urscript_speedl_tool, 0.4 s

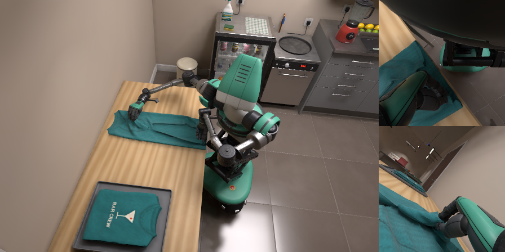R -317 1313 1196, -27 71 -65, -27 -70 -66, 0, tips 16 39 125, 22 52 126, 6 50 127, -13 47 122, -28 49 110. L 161 1325 1046, -8 77 -64, -11 -64 -76, 0, tips 15 -40 125, 21 -54 127, 5 -53 125, -13 -48 122, -27 -49 109. Base. Camera 1364, 4 75 66, 100 -5 0

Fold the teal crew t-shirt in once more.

speedl(in_tool([-0.001, -0.001, 0.000, -0.01, 0.00, 0.00]), a=5) # right
rq_move(255) # right
set_thumb([0.000, 0.000, 0.000]) # right
set_index([0.000, 0.000, 0.000]) # right
set_middle([0.000, 0.000, 0.000]) # right
set_ring([0.000, 0.000, 0.000]) # right
set_little([0.000, 0.000, 0.000]) # right
speedl(in_tool([0.000, 0.000, 0.000, 0.00, 0.00, 0.00]), a=5) # left
rq_move(255) # left
set_thumb([0.000, 0.000, 0.000]) # left
set_index([0.000, 0.000, 0.000]) # left
set_middle([0.000, 0.000, 0.000]) # left
set_ring([0.000, 0.000, 0.000]) # left
set_little([0.000, 0.000, 0.000]) # left
set_base([0.000, 0.000, 0.000])
